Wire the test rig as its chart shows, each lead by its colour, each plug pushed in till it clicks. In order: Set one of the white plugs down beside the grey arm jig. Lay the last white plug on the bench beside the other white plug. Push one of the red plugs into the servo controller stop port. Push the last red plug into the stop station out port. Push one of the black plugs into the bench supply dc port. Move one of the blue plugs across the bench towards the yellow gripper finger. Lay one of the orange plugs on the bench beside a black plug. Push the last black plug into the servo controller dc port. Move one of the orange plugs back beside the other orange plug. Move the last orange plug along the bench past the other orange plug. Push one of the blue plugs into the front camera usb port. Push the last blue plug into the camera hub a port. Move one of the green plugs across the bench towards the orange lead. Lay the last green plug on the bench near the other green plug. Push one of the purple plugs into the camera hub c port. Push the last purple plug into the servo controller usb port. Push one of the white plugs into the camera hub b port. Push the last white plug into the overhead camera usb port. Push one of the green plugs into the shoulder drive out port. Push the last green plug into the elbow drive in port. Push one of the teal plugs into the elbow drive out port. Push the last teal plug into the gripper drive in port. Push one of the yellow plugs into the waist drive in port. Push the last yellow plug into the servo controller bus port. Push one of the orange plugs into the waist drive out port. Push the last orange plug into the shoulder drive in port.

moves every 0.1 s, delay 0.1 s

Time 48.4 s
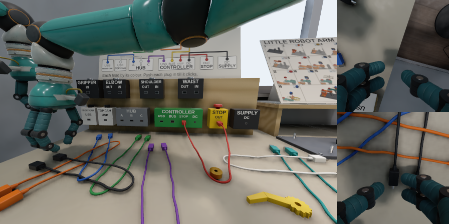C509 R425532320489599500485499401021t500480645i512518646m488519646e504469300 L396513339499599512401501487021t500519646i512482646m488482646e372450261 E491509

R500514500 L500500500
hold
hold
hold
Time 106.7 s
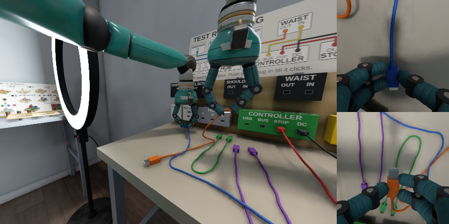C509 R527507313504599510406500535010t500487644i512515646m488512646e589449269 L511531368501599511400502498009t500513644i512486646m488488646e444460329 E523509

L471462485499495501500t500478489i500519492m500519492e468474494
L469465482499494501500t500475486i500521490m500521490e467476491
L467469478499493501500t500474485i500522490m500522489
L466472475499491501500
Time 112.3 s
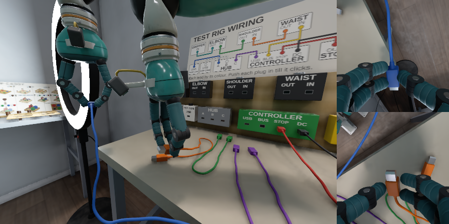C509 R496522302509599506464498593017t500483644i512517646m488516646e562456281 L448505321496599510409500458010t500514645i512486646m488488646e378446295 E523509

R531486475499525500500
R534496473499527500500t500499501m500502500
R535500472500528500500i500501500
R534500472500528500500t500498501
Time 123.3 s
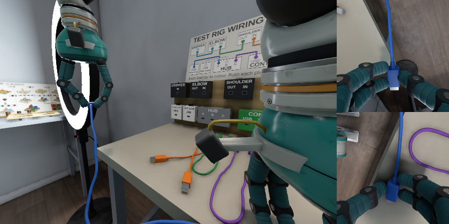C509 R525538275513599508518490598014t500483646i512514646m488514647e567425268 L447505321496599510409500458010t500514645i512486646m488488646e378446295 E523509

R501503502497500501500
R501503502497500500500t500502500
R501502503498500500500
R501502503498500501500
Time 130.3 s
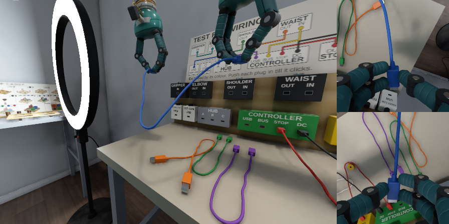C509 R531480314508599509451495587010t500487644i512515646m488513646e584428262 L483480348508599508408504538010t500514645i512486646m488488646e410439318 E523509

R503500527501485501500 L526500521500518499500
R504500528501485500500 L527500520501518499500
R503500527501485500500 L526500520501517499500t500478489i500518492m500516493
R503500527501485500500e489505508 L526500520500517499500t500475487i500520491m500518492e531502505
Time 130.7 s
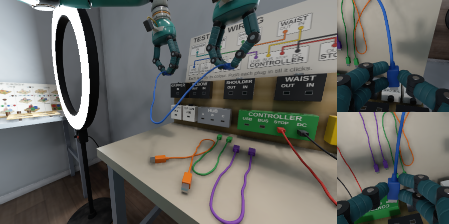C509 R532480326504599512432494573010t500487644i512515646m488513646e581433266 L495480357511599505422506562010t500514645i512486646m488488646e423441323 E523509

R503500525501486501500 L524500519500517499500t500477488i500519491m500517492e532501504
R502499520501489501500 L519499515500513499500t500481491i500516493m500514494e526501502
R502500514501493500500 L513499510500509499500
R501500507501496500500 L507500505
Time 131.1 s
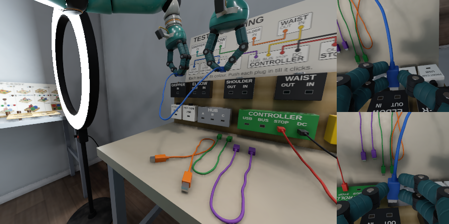C509 R534480336501599513420493559010t500487644i512515646m488513646e576435270 L504480364513599501437507578010t500514645i512486646m488488646e437442325 E523509

hold
hold
hold
hold
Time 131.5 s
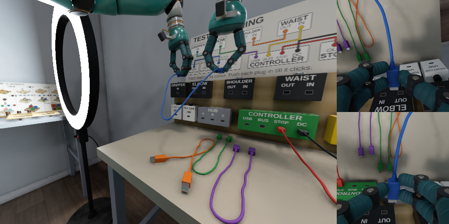C509 R534480339500599514417492555010t500487644i512515646m488513646e576436271 L507480366514599501442507581010t500514645i512486646m488488646e439442325 E523509

hold
B505501506
B517504519
B530508533
B535510539
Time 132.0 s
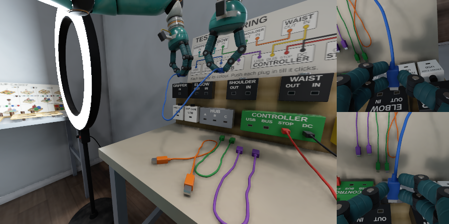C509 R534480339500599514417492555010t500487644i512515646m488513646e576436272 L507480366514599501442507581010t500514645i512486646m488488646e439442326 E523509

B529508532
B514504516
hold
hold
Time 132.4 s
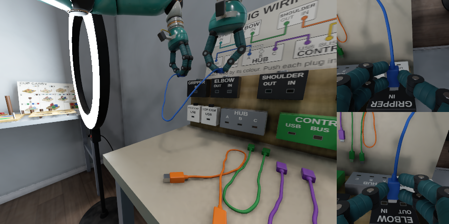C510 R534481339500599513417493555010t500487644i512515646m488513646e576436269 L507481366514599500442508581010t500514645i512486646m488488646e439442324 E523509

hold
L500502503
hold
hold
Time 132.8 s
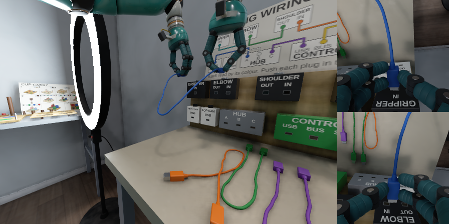C509 R534480339500599514417492555010t500487644i512515646m488513646e576436271 L507480366514599501442507581010t500514645i512486646m488488646e439442325 E523509

hold
hold
hold
hold
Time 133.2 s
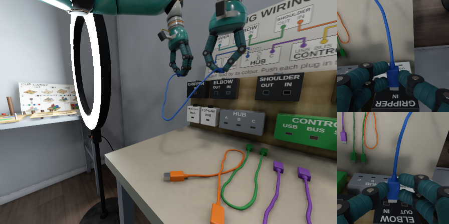C509 R534480339500599514417492555010t500487644i512515646m488513646e576436271 L507480366514599501442507581010t500514645i512486646m488488646e439442325 E523509

hold
R503510503 L502512502
R506522506 L505525505
R508536509 L508539509
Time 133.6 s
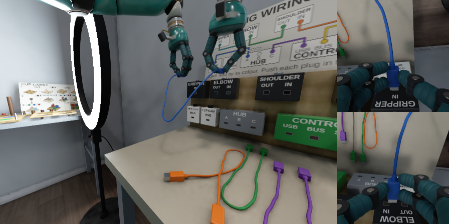C509 R534482339500599514417492555010t500487644i512515646m488513646e576437271 L507482366514599501442507581010t500514645i512486646m488488646e439443325 E523509

R510545510 L510547511
R511551510e507524505 L511552511e508523505
R510552510e504524506 L511552511e509522504
R509551510i500483493e503526506 L510551510t500480490i500517492m500515493e511525504
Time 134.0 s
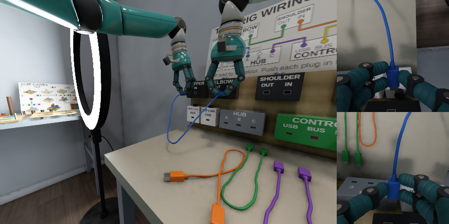C509 R539501344500599514417493555010t500487644i512515646m488513646e579446273 L511502370513599501442507581010t500514645i512486646m488488646e442452328 E523509

R510550510i500484493e502527506 L509550509t500477488i500519491m500517492e511526503
R508540508t500516493m500487495 L507540508t500481491i500516493m500514494e509519501
R505529505 L505529506
R503514503 L503514503
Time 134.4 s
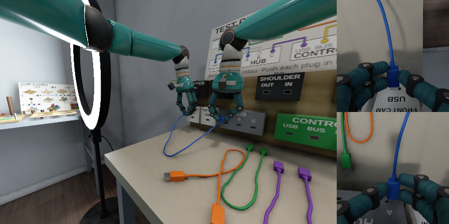C509 R543522348500599513417493555010t500487644i512515646m488513646e580457276 L515523374513599500442508581010t500514645i512486646m488488646e447462329 E523509

hold
hold
hold
hold
R500499501499501499500 L502499501
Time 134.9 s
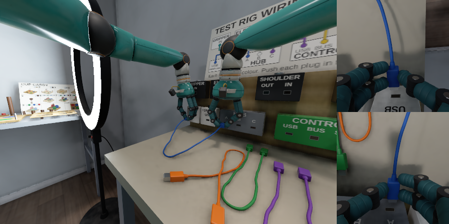C509 R543526348500599514417493555010t500487644i512515646m488513646e580460276 L516527375514599501442507581010t500514645i512486646m488488646e449465329 E523509

R501499502499503498500 L503499502500498501500
R501499502499503497500 L504499502
R502500502499503497500 L503499502500498501500
R501500502499503498500 L502499502
